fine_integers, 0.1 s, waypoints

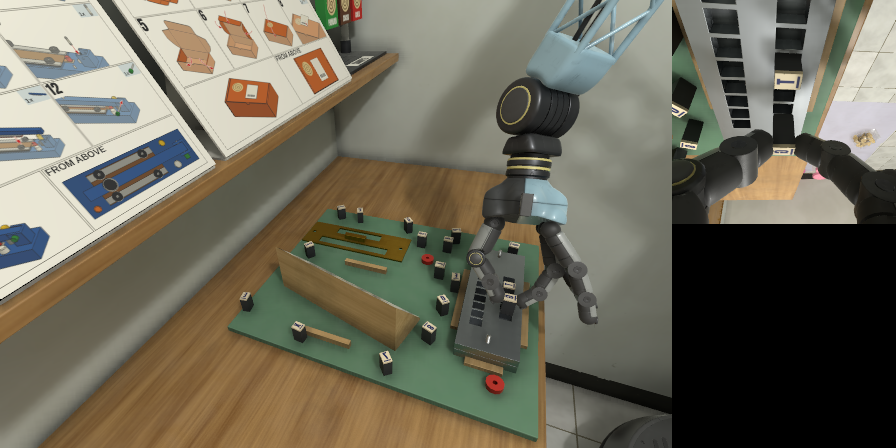R 636 126 90, -5 51 -86, -100 -1 5, 13, tips 0 -20 175, 30 107 171, 0 17 177, -30 95 176. Camera 696 590 511, 37 -74 -56, -91 -40 -8
63642,12554,8975,-19314,19474,5797,1321,0,-1964,17508,3034,10667,17120,0,1687,17730,-3034,9531,17592

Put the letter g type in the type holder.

63697,12582,7977,-19252,19421,5740,0,0,-1411,17323,3034,10792,17060,0,675,17382,-3034,9625,17561
